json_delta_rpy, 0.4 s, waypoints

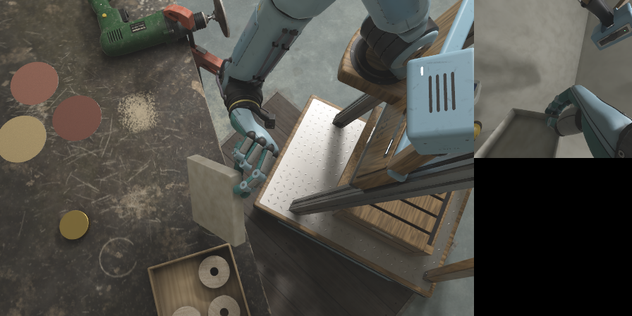R 370 409 265, -4 100 -7, -78 1 62, 0, tips 15 40 124, 24 54 125, 5 54 125, -10 40 59, -20 37 55. Camera 305 532 922, 14 -24 -96, -88 -47 -1

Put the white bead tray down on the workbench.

{"arm": {"position": {"x": 46.4, "y": 48.1, "z": 31.3}, "rotation": {"roll": -19.7, "pitch": 11.4, "yaw": -11.7}, "thumb": {"thumb_x": 2.0, "thumb_y": 19.1, "thumb_z": -8.0}, "index": {"index_x": -2.3, "index_y": -10.0, "index_z": -4.0}, "middle": {"middle_x": -0.2, "middle_y": -8.8, "middle_z": -4.4}, "ring": {"ring_x": -0.2, "ring_y": 0.2, "ring_z": -0.7}, "little": {"little_x": 0.1, "little_y": 0.8, "little_z": -0.4}}}
